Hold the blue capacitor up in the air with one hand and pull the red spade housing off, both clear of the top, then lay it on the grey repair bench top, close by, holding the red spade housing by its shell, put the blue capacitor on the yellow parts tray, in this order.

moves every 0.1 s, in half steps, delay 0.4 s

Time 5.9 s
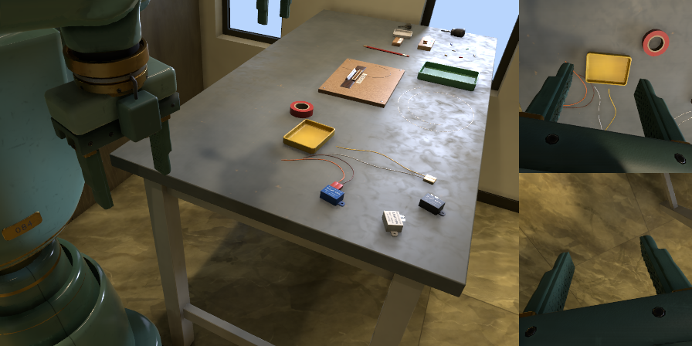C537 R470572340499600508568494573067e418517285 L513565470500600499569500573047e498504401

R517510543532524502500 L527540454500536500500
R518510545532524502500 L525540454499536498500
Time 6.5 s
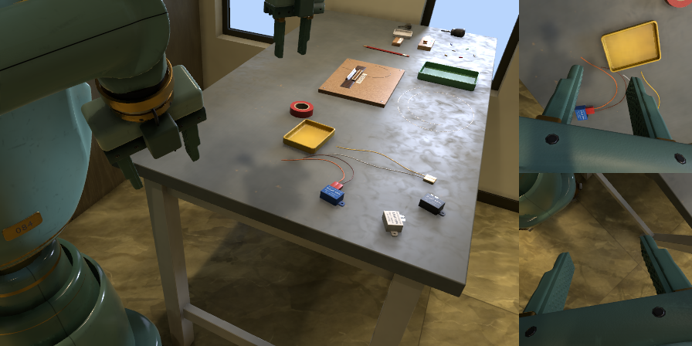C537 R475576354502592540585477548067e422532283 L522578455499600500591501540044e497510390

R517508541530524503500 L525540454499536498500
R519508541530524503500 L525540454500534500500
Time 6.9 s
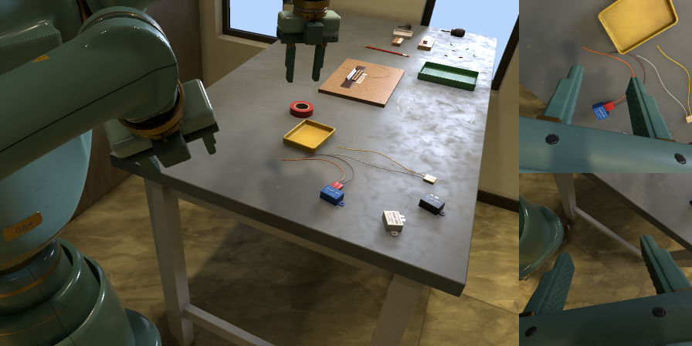C537 R479578363508581558593473525067e423544283 L528587444499600500599501514044e495514384

R519506541530524503500 L527540454499536498500
R521506540530526503500 L527538454500536500500
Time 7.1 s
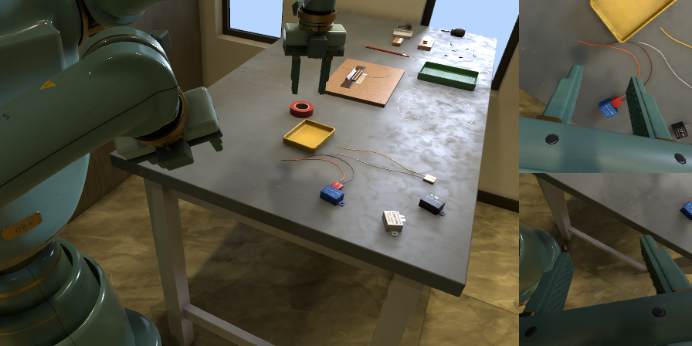C537 R481579368513574566595472514067e423550283 L531592439500600500600500500044e494516382

R520508538530526503500 L527540454500536500500
R520508538530524503500 L527540454499536498500
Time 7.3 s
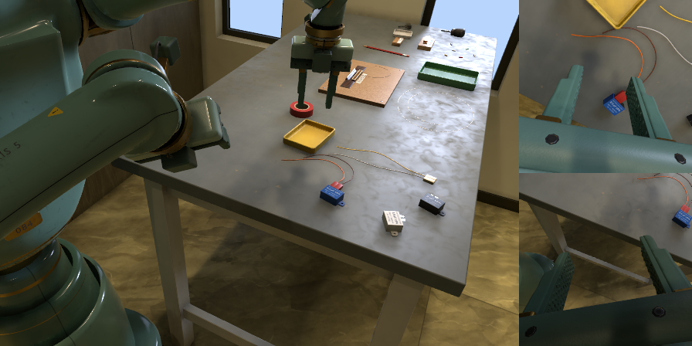C537 R484580372518566573596472501067e422557284 L534596434499600500599501487044e494519379

R520506538530524503500 L525540454499534498500
R520506538530524503500e488566532 L525540454500534500500e500520494
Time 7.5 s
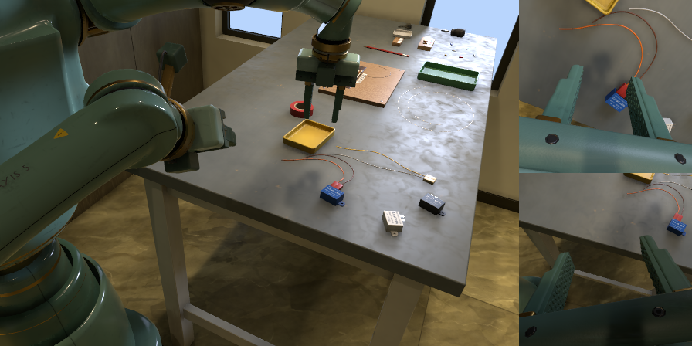C537 R486581377524558577596474490067e422563286 L537601429500600500596500474044e493522377

R520506536530524503500e485566537 L525540454500534500500
R520508536530526503500 L523532461499530498500
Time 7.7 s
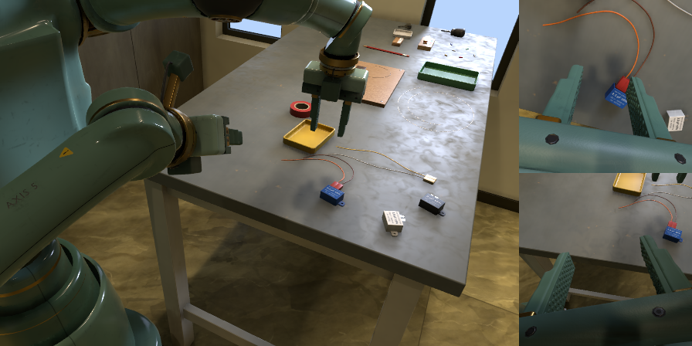C537 R489582382532548582594478475067e420573289 L541607422500600500590500457044e493526375

R520506536530526503500 L519524468499524498500
R519506532528524503500 L510514483499514498500
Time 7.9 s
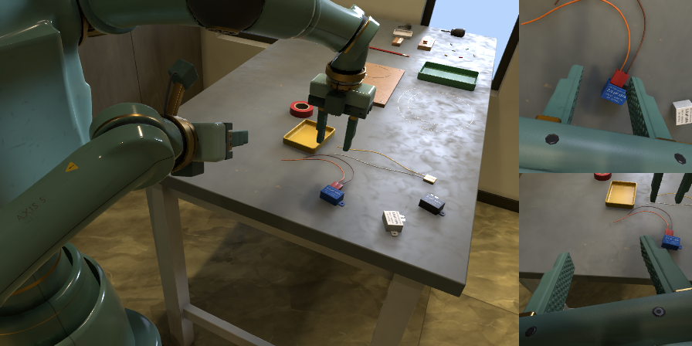C537 R491583385538541583593482467067e420576290 L543610419500600500586500449044e493528375

R518506528523520502500 L503506495
R509504518515514500500
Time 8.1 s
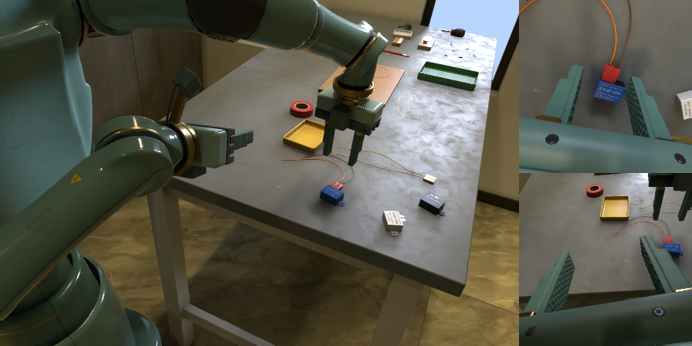C537 R494584390547531583588489454067e417586297 L546615413500600500577500436044e493531374

R502500508506506500500 L498498501500500500500
hold
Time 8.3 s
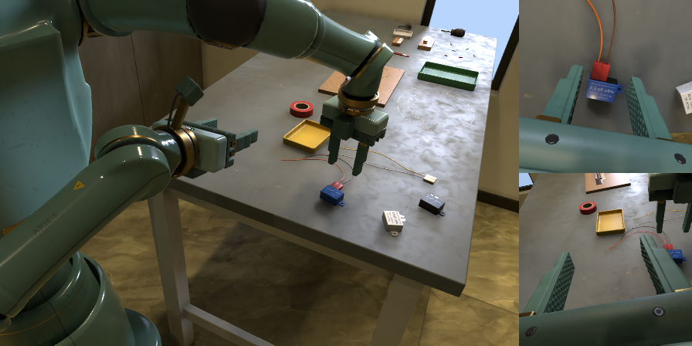C537 R495585393552524582585494448067e416589299 L547617411500600500573500432044e493532374

R500500500
hold
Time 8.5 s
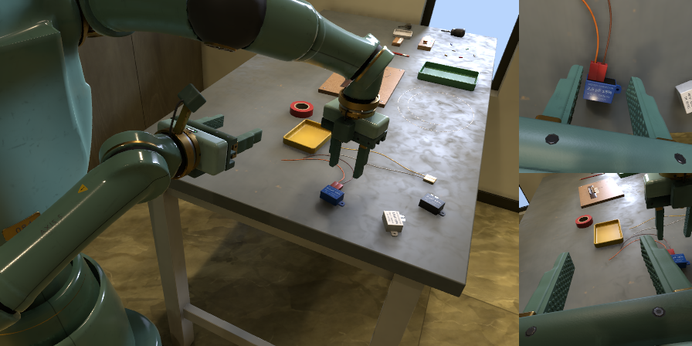C537 R497585396557519580581499442067e415595305 L547618410500600500573500432044e493532374

hold
hold
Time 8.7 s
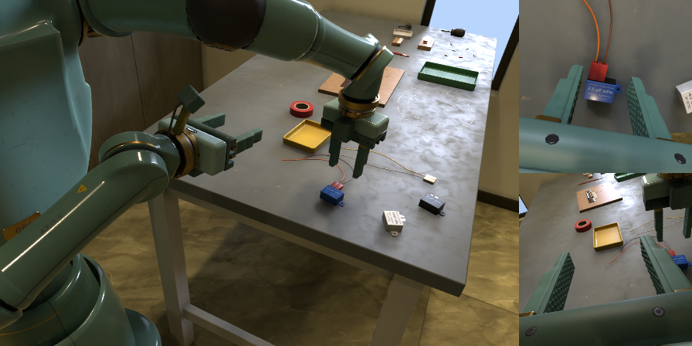C537 R497585396558517579581500441067e414597307 L547617410500600500573500431044e493532374

hold
R499498502 L499498502
hold
R498500501
L500498500
L498506501
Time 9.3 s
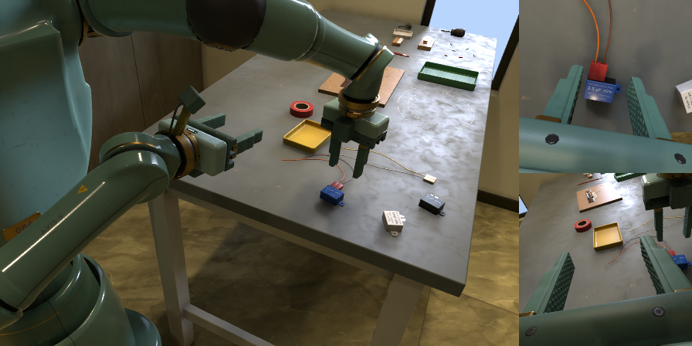C537 R497585396558518579581500441067e414597307 L547617410500600500573500431044e493532374

L492524502
L488540503500498500500
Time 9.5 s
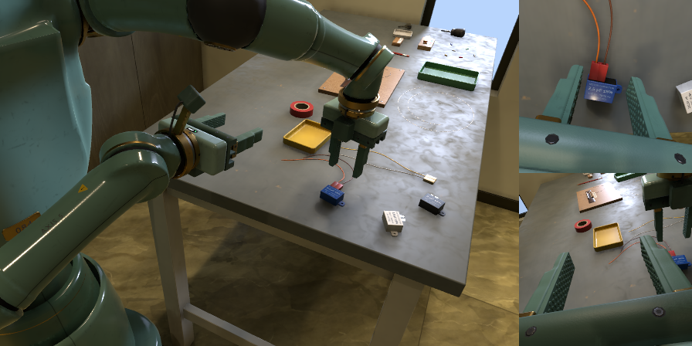C537 R497585396558518579581500441067e414597307 L547617411500600500573500431044e493532374

L490542501
L492536500
L496526499
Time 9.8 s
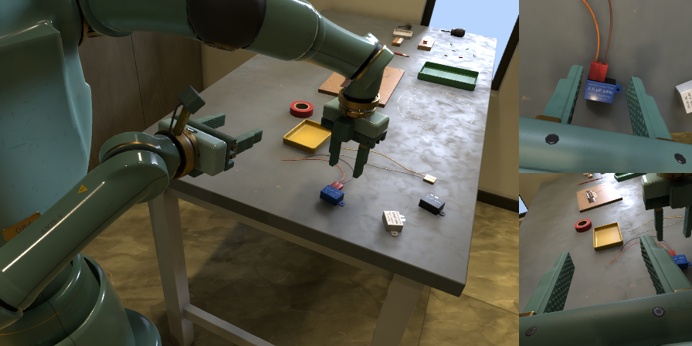C537 R497586396558517579581500441067e414597307 L547618411500600500573500431044e493533374

L498518499
hold
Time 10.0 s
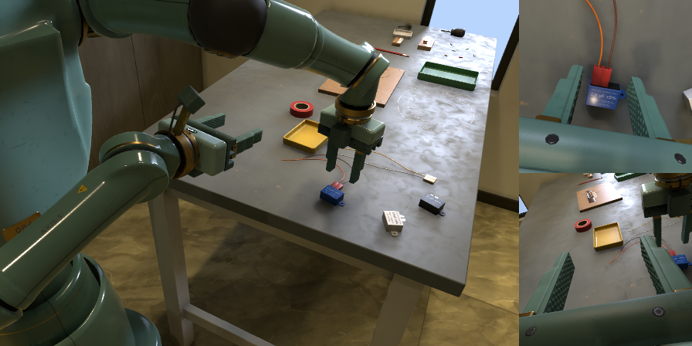C537 R497586396558518579581500441067e414597307 L546622411500600500573500432044e494535373

hold
hold
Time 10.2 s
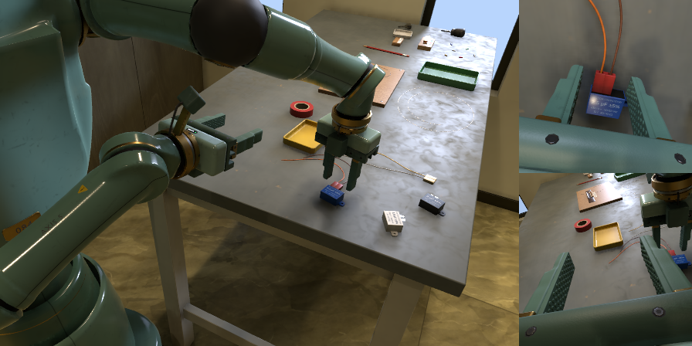C537 R497586396558518579581500441067e414597307 L545626411500600500573500432044e494538373

L500500500500500500460
L500500500500500500460
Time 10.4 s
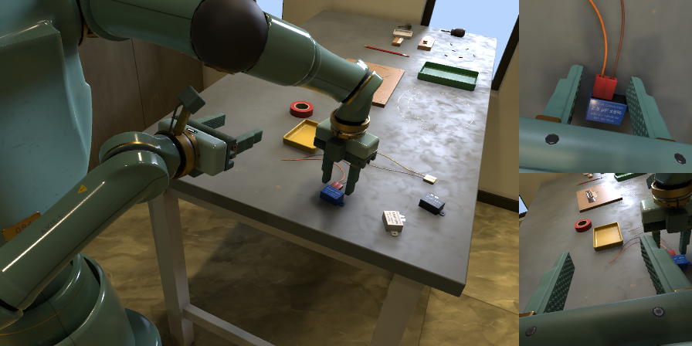C537 R497586396558518579581500441067e414597307 L545629411500600500573500432044e494540373

L498500501500500500470
L498498501
